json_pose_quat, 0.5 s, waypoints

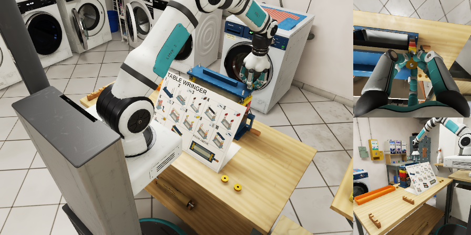R 675 -70 257, 0 0 -100, -74 -68 0, 24, tips 0 -19 146, 16 -5 146, 14 13 146, -8 20 147, -12 -16 145. Base. Camera -221 -429 879, 56 50 -67, 66 -75 -1
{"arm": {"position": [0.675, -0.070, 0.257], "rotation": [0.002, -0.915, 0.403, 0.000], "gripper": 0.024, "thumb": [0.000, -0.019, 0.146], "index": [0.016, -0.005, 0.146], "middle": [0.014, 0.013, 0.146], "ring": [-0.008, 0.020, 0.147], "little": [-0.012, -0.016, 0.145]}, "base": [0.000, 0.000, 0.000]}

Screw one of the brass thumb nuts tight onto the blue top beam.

{"arm": {"position": [0.672, -0.069, 0.259], "rotation": [0.001, -0.914, 0.406, 0.002], "gripper": 0.035, "thumb": [0.000, -0.026, 0.146], "index": [0.025, -0.010, 0.147], "middle": [0.020, 0.019, 0.146], "ring": [-0.011, 0.024, 0.146], "little": [-0.023, -0.014, 0.146]}}
